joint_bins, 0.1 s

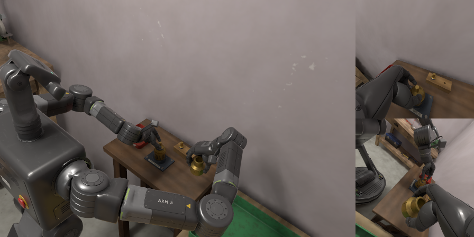R joints 77 58 -74 85 118 -81 -71, 458 -280 157, 0 1 -100, -8 100 1, 49, tips 15 14 124, 24 78 125, 7 78 125, -10 43 56, -22 42 51. L joints 72 11 -91 105 23 -98 146, 481 -55 112, 39 -41 -82, -72 -70 0, 15, tips 14 -26 124, 15 -68 126, 7 -43 74, -10 -40 65, -21 -39 59. Torso joints 352. Base. Camera -246 -673 1040, 63 46 -63, 64 -77 8

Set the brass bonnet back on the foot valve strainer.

129 116 128 124 127 123 123 90 128 128 128 128 128 128 128 128 128 128 128 128 128 128 128 129 129 130 131 129 126 127 39 128 128 128 128 128 128 128 128 128 128 128 128 128 128 128 128 128 128 128
